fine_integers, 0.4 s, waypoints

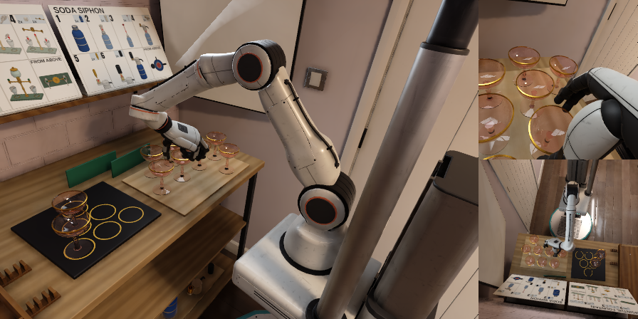R 654 -63 116, 27 -18 -94, -55 -83 0, 100, tips 22 7 177, 34 130 179, 9 125 178, -14 57 94, -30 56 84. Base. Camera -103 613 699, 51 -70 -50, -77 -63 11
65351,-6282,11614,28751,-8699,4892,9954,2173,661,17675,3382,13029,17864,876,12462,17828,-1422,5691,9399,-3039,5591,8410,0,0,0

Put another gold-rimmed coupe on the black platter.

65348,-6218,11484,28854,-8592,4939,8813,2174,1299,17674,3381,12790,17864,872,11631,17829,-1430,5698,9390,-3006,5587,8429,-61,90,2
